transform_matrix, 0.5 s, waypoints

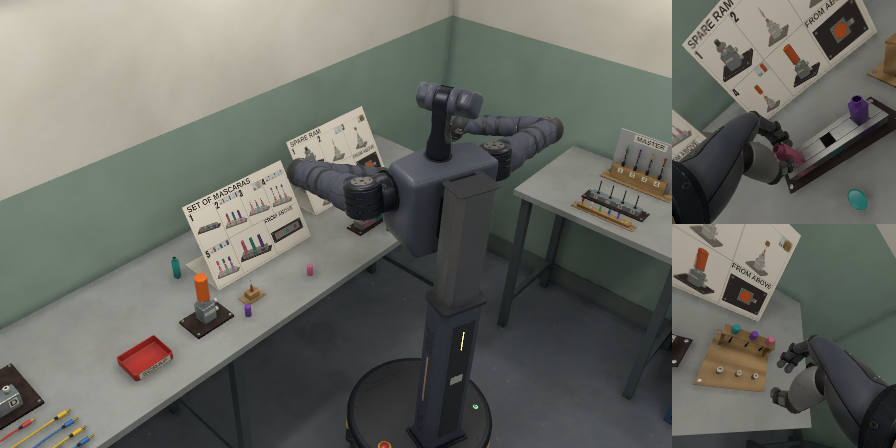R 537 -362 173, 0 0 -100, 100 0 0, 31, tips 15 24 124, 23 70 125, 6 69 125, -10 40 66, -21 39 60. L 484 -14 80, 2 -3 -100, -96 -27 -1, 14, tips 14 -33 124, 24 -62 125, 6 -62 125, -10 -43 56, -22 -42 51. Base. Camera -1287 996 1494, 72 -36 -59, -45 -89 0
right matrix: 0.002 1.000 0.001 0.537 1.000 -0.002 -0.004 -0.362 -0.003 0.001 -1.000 0.173; gripper: 0.031; thumb: 0.015 0.024 0.124; index: 0.023 0.070 0.125; middle: 0.006 0.069 0.125; ring: -0.010 0.040 0.066; little: -0.021 0.039 0.060
left matrix: 0.270 -0.963 0.021 0.484 -0.962 -0.271 -0.027 -0.014 0.032 -0.013 -0.999 0.080; gripper: 0.014; thumb: 0.014 -0.033 0.124; index: 0.024 -0.062 0.125; middle: 0.006 -0.062 0.125; ring: -0.010 -0.043 0.056; little: -0.022 -0.042 0.051
base: 0.000 0.000 0.000

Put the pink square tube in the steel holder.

right matrix: 0.002 1.000 0.001 0.537 1.000 -0.002 -0.003 -0.362 -0.003 0.001 -1.000 0.173; thumb: 0.015 0.025 0.124; index: 0.024 0.069 0.125
left matrix: 0.269 -0.963 0.024 0.484 -0.963 -0.270 -0.024 -0.014 0.030 -0.016 -0.999 0.067; gripper: 0.000; thumb: 0.016 -0.051 0.118; index: 0.022 -0.053 0.122; middle: 0.006 -0.053 0.121; ring: -0.010 -0.043 0.055; little: -0.021 -0.042 0.051
base: 0.000 0.000 0.001
